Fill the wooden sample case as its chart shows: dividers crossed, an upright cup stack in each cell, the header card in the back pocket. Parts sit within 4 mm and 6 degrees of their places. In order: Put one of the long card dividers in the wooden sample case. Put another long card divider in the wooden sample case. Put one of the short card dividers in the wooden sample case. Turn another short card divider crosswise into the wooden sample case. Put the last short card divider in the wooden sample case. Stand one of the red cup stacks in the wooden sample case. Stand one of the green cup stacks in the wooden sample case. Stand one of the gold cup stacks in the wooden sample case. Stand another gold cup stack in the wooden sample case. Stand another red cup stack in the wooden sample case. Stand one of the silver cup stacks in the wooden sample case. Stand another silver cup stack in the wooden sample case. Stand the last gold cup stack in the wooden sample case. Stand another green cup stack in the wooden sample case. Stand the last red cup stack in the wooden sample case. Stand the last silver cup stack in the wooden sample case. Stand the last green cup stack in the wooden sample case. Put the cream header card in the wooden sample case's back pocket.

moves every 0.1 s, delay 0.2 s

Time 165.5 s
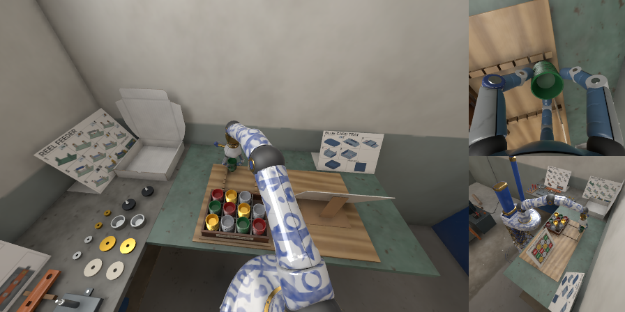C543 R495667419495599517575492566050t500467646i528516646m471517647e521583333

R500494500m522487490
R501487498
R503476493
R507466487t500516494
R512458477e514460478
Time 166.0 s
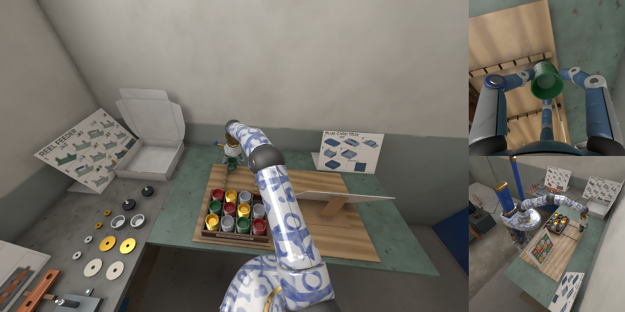C543 R495664418495598517575492566045t500470646i526515646m473516646e521579332

R518457467500501500500
R524465456
R527476448
R530487442499500501500
R532495440
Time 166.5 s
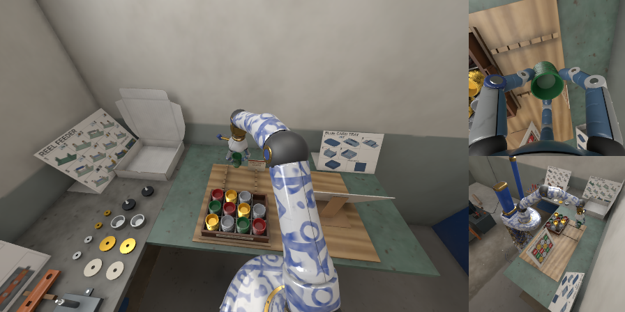C543 R502646405495598518575491565045t500470646i526515646m473516646e527560319

R532499439
R531500442
R527503449
R523507457
R517516468
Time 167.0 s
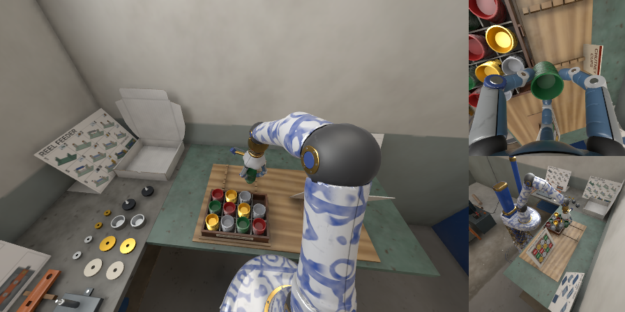C543 R519643372495598519575492565045t500470646i526515646m473516646e537539290

R512523477499500500500
R506521488
R503515495
R501508499
hold
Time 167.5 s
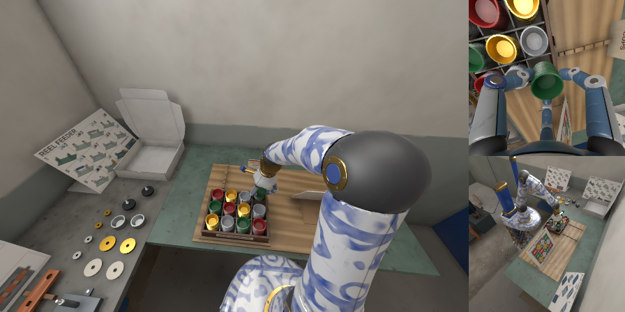C543 R526651360494598518575492565045t500470646i526515646m473516646e538537286

hold
hold
hold
R500503500i480489491m521486489
R500507500499500499500
R500514500499500498500
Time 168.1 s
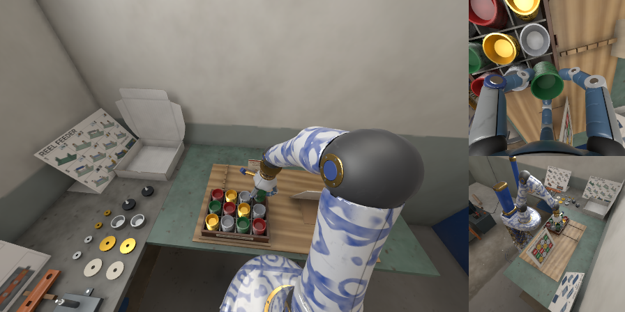C543 R526653359495598518575492565045t500470646i526515646m473516646e538538287

R500520500499500497500
R499523500499500498500
R500522500
R500516500
R500509500t500512496i485491494m516490493
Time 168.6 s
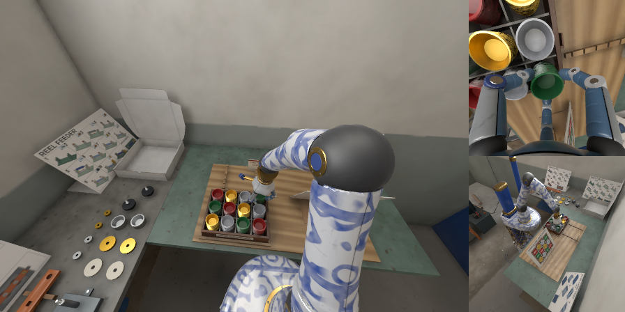C543 R526662359498599516575491566045t500470646i526515646m473516646e537540293

R500504500t500504499i495497499m506496499
R500502500t500499500i501500500m499500500
Rt500499500i501501500m499501500
Rt500499500i501501500m499501500
Rt500498500i501501500m499501500
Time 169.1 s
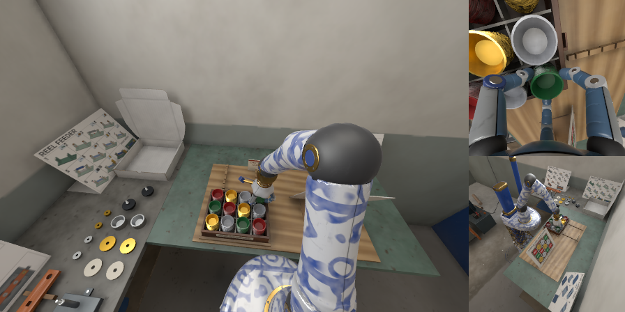C543 R526666360498599516575491566049t500467646i527516646m471517646e536542297

Rt500497500i503502500m497501500
hold
Rt500498500i503502500
Ri502501500
R500495500t500499500
R500487500t500499500i501500500
R500475500i501500500
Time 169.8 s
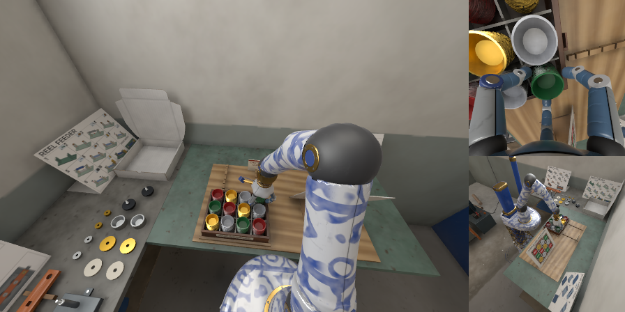C543 R526666359498599516575491566057t500464646i531519646m468518647e536542296

R501465501500499500500t500502500i498498500m502499500
R501463506499494499500t500508500i493496500m507496500
R501467513499488498500t500511500i490494500m510494500
R501478522498480497500t500511500i490494500m510494500
R501488529498473496500t500511500i490494500m510494500
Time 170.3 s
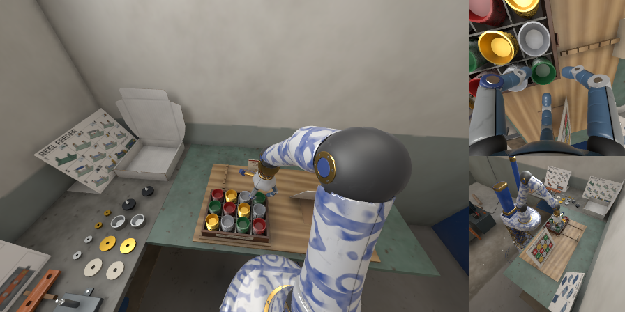C543 R526652361498599516573491568052t500466646i530517646m470517647e537538289

R502496537497465495500t500504499i494497498m506497498
R503499542497460495500t500501500i499499500m501500500
R503500544497458495500t500501500i498499500m502499500
R503500545497457495500t500508497i491495496m510495496e513527540
R502501545497456496500t500501500i499500500m501500500
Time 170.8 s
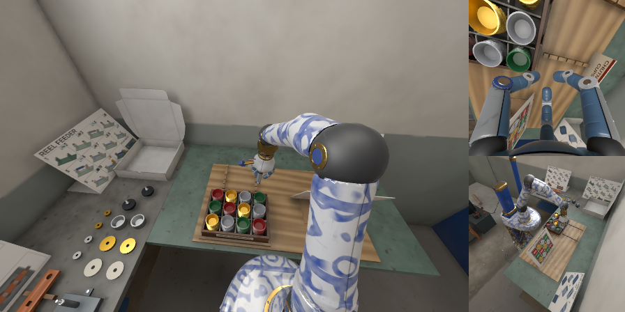C543 R527646376498599510528491596026t500478646i518510646m482510646e540544300

R503501545498456497500t500502500i497499499m503498499
R502500544498457498500t500506498i492495496m508495496
R502500542498460499500t500500501i500500501m500499500
R501501535498466499500t500497502i505502503m495503503
R501500528498473499500m493504504
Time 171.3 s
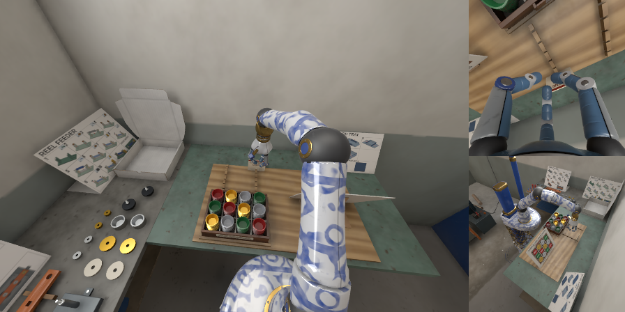C543 R528646399499600503451497587013t500484645i512507644m488507644e545561321

R500499519499481499500
R500500512500488500500
R500500505
hold
hold
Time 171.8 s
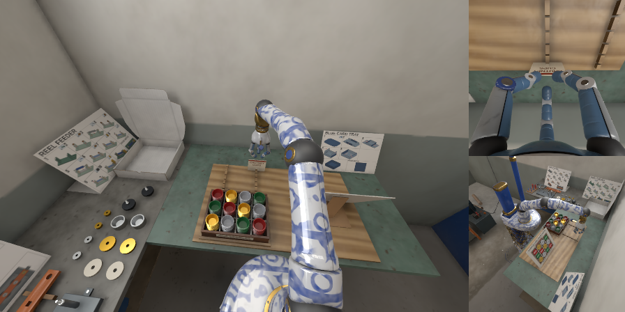C543 R529646412500600499419500558022t500481647i516509647m484509647e544577332

hold
hold
B502500500
B508500500
B514500500
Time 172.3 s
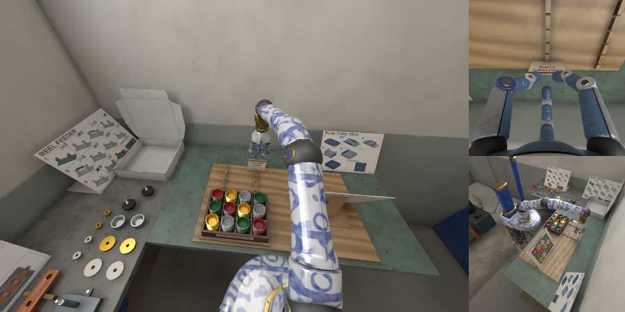C543 R529646413500600500418500558022t500481647i517509647m484509647e543577333

B514500500
hold
hold
hold
hold
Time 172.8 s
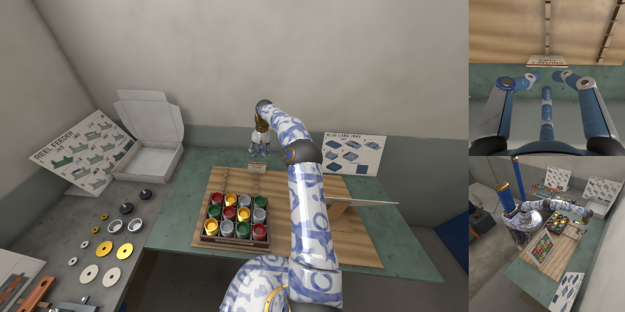C543 R529646413500600500418500558022t500481647i517509647m484509647e543577333

R500500501
hold
hold
hold
R500502499
R500506498500501500500
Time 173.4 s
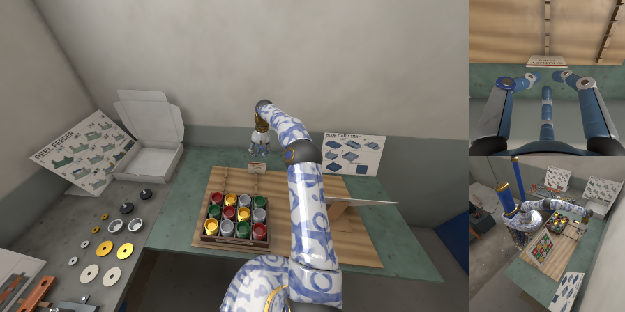C543 R529646413500600500418500558022t500481647i517509647m484509647e543577333

R500511497500503500500
R500517496500503500500
R500522497500503500500
R500526498
R500525499
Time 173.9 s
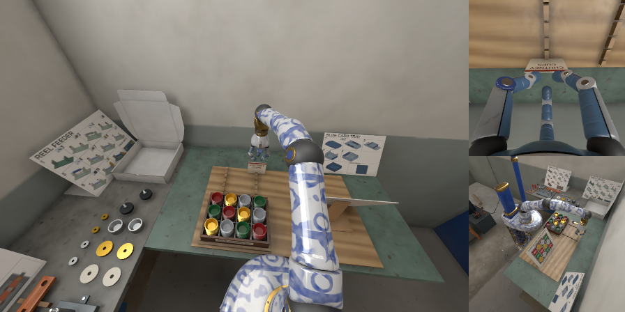C543 R529652412500600500420500560022t500481647i517509647m484509647e544577332

R500521499
R500514500
R500508500t500503500i497499500m503499500
R500504501t500506500i495498500m505497500
R501502501
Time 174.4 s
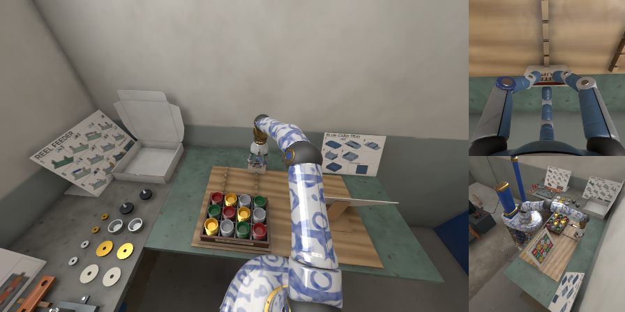C543 R529662411500600500421500561022t500481647i517509647m484509647e545580334

Rt500506500i495497500m505497500
Rt500506500i495497500m505497500
Rt500506500i495497500m505497500
Rt500506499i495497499m501499499
Rt500500499i494497499
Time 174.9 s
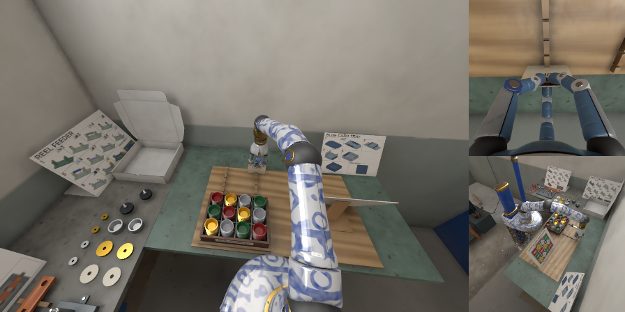C543 R529663412500600500421500561006t500490647i510506647m490506647e545580334

Rt500512493i485492490m517490489
R500499500t500522485i474486478m531482476
R500496500t500530478i467482466m538478464
R500491500i467482466m536479466
R500482500i467482467
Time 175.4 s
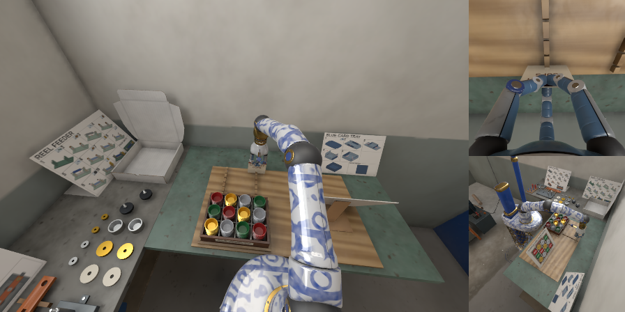C543 R529663412500600500421500561000t500494645i505502645m492505646e545580334

R499473500
R498466497500500499500
R496463492
R493467485500500499500
R489475477500500498500
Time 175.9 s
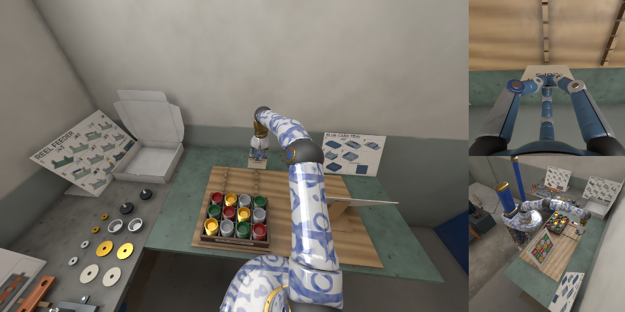C543 R528651411500600500421500561000t500494645i505502645m492505646e544576332

R483486468500500497500
R479493460500500497500
R477497454500500497500
R476498452500500497500
R475499453500500496500
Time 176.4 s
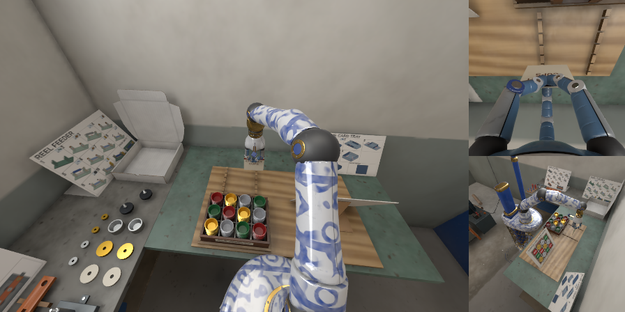C543 R520642395505600502421503561000t500494645i505502645m492505646e542560321

R477499456500500496500
R480500463
R485500470500500498500
R490500480
R493499488
